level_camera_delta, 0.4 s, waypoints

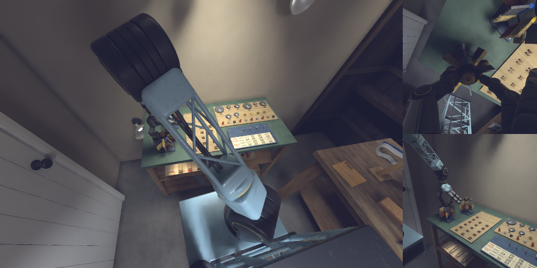R -251 727 586, 4 100 4, 74 -5 67, 43, tips 0 -35 176, 30 124 157, 0 32 178, -30 124 158. Camera 903, 0 79 62, 100 0 0

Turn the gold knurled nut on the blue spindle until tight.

R499500500500495500495t500504500i500501499m500496500r500501500
